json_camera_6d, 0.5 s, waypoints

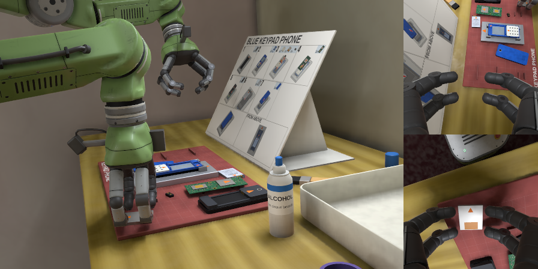R -99 128 658, 8 97 22, -3 -22 98, 41, tips 18 -29 131, 18 29 131, -18 29 131, -18 -29 131. L -27 -103 1033, 26 92 -30, -93 15 -33, 38, tips 18 27 130, 18 -27 131, -18 -27 130, -18 27 130. Camera 275, -8 -97 -22
{"right": {"position": [-0.099, 0.128, 0.658], "rotation": [-0.996, 0.085, -0.013, -0.032, -0.219, 0.975], "gripper": 0.041, "thumb": [0.018, -0.029, 0.131], "index": [0.018, 0.029, 0.131], "middle": [-0.018, 0.029, 0.131], "ring": [-0.018, -0.029, 0.131]}, "left": {"position": [-0.027, -0.103, 1.033], "rotation": [0.261, -0.361, -0.895, -0.931, 0.152, -0.333], "gripper": 0.038, "thumb": [0.018, 0.027, 0.130], "index": [0.018, -0.027, 0.131], "middle": [-0.018, -0.027, 0.130], "ring": [-0.018, 0.027, 0.130]}}

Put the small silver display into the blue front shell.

{"right": {"position": [-0.098, 0.133, 0.659], "rotation": [-0.996, 0.086, -0.013, -0.032, -0.219, 0.975], "gripper": 0.035, "thumb": [0.018, -0.024, 0.131], "index": [0.018, 0.025, 0.131], "middle": [-0.018, 0.025, 0.131], "ring": [-0.018, -0.025, 0.131]}, "left": {"position": [-0.027, -0.103, 1.034], "rotation": [0.261, -0.361, -0.895, -0.931, 0.152, -0.333], "gripper": 0.038, "thumb": [0.018, 0.027, 0.130], "index": [0.018, -0.027, 0.130], "middle": [-0.018, -0.027, 0.131], "ring": [-0.018, 0.027, 0.131]}}
